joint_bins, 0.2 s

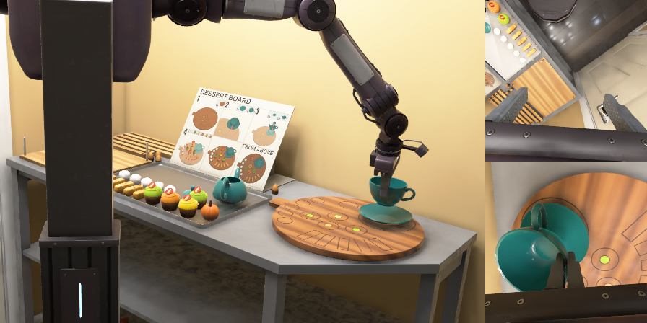R joints 27 92 -117 54 11 32 39, 113 -787 123, 16 -10 -98, -82 54 -19, 3. L joints 149 19 -138 83 -81 56 134, 512 188 592, 0 0 -100, 0 100 0, 110. Torso joints 909. Base. Camera -1384 -116 665, 94 -17 -29, -16 -99 5

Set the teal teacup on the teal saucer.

115 112 116 106 157 130 156 1 128 128 128 128 128 128 128 255 128 128 128 128
